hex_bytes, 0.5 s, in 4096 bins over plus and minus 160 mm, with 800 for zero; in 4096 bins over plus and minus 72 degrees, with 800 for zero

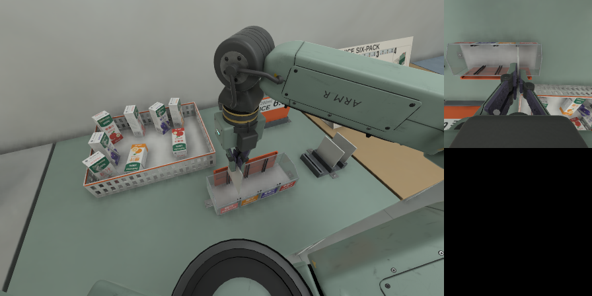R 32 347 260, 0 100 0, -93 0 -36, 2. Base. Head 15 48. Camera 1324, 0 74 67, 100 0 0

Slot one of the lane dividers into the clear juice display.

7F380199D800800800FF1800800800800800
